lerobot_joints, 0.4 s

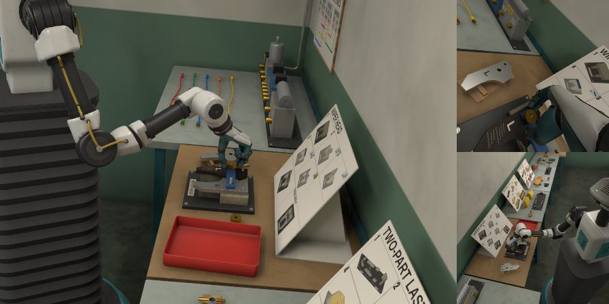R joints 9 21 107 23 -78 0, 481 -314 79, -1 1 -100, 99 11 -1, 37, tips 15 20 124, 24 72 125, 6 73 125, -10 41 64, -21 39 58. Torso joints 435. Base. Camera -193 -1529 764, 43 80 -42, 89 -44 9
{"j1.pos": 8.7, "j2.pos": 21.0, "j3.pos": 107.1, "j4.pos": 23.1, "j5.pos": -77.7, "j6.pos": 0.2, "grip.pos": 39, "thumb_x.pos": 14.8, "thumb_y.pos": 20.3, "thumb_z.pos": 124.1, "index_x.pos": 23.8, "index_y.pos": 72.3, "index_z.pos": 125.0, "middle_x.pos": 6.2, "middle_y.pos": 72.8, "middle_z.pos": 125.3, "ring_x.pos": -9.9, "ring_y.pos": 41.1, "ring_z.pos": 63.8, "little_x.pos": -21.3, "little_y.pos": 38.8, "little_z.pos": 57.8, "t1.pos": 434.6, "forward.pos": 0.0, "left.pos": 0.0, "turn_left.pos": 0.0}

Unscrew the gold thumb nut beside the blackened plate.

{"j1.pos": 13.2, "j2.pos": 2.6, "j3.pos": 99.5, "j4.pos": -22.4, "j5.pos": -85.1, "j6.pos": 40.5, "grip.pos": 39, "thumb_x.pos": 14.9, "thumb_y.pos": 20.4, "thumb_z.pos": 124.1, "index_x.pos": 23.8, "index_y.pos": 72.1, "index_z.pos": 125.0, "middle_x.pos": 6.1, "middle_y.pos": 72.4, "middle_z.pos": 125.4, "ring_x.pos": -9.9, "ring_y.pos": 39.9, "ring_z.pos": 65.8, "little_x.pos": -21.4, "little_y.pos": 38.8, "little_z.pos": 59.2, "t1.pos": 434.6, "forward.pos": -0.1, "left.pos": 0.0, "turn_left.pos": 0.0}
